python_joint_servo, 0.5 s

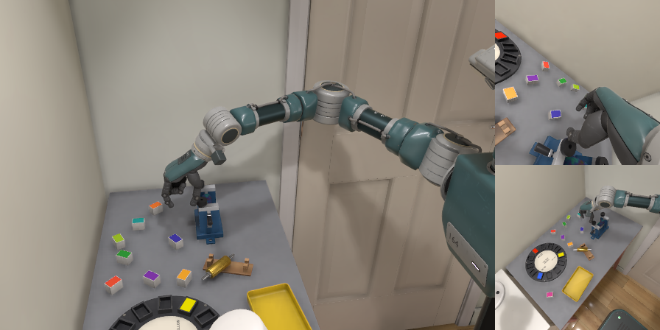R joints 101 60 -99 86 77 -58 30, 650 -313 978, 0 -1 -100, 100 2 0, 22, tips 16 22 124, 15 76 125, 7 43 74, -10 40 66, -21 39 59. Torso joints 636. Base. Camera 618 595 1610, -12 -85 -50, -99 14 1
arm.servo_j([1.764, 1.041, -1.729, 1.507, 1.348, -1.010, 0.530])
arm.gripper.move(0.022)
arm.move_thumb(0.016, 0.022, 0.124)
arm.move_index(0.015, 0.076, 0.125)
arm.move_middle(0.007, 0.043, 0.074)
arm.move_ring(-0.010, 0.040, 0.066)
arm.move_little(-0.021, 0.039, 0.059)
torso.move(0.636)
base.move(0.000, 0.000, 0.000)

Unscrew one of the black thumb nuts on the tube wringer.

arm.servo_j([1.769, 1.127, -1.721, 1.644, 1.308, -1.035, 0.588])
arm.gripper.move(0.028)
arm.move_thumb(0.016, 0.016, 0.125)
arm.move_middle(0.007, 0.043, 0.073)
arm.move_little(-0.022, 0.039, 0.059)
base.move(0.000, 0.000, -0.001)
